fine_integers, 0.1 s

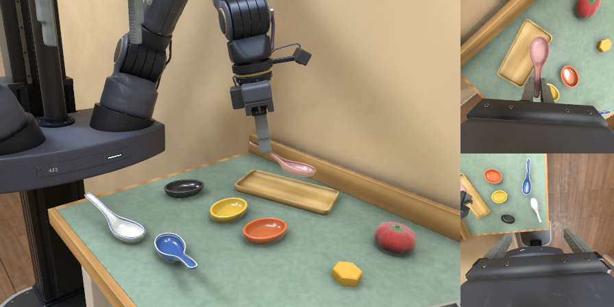R 440 -69 311, 0 0 -100, 0 -100 0, 110. L 528 197 123, 15 16 -98, 74 -67 0, 12. Camera 967 -286 355, -69 63 -36, 66 75 4
44002,-6863,31121,31410,-13,-40,11000,52768,19699,12338,-27808,-12267,-3134,1237

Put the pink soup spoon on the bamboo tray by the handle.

44024,-6846,31113,31411,-15,-15,11000,50669,23577,10952,-28614,-9806,-4108,31
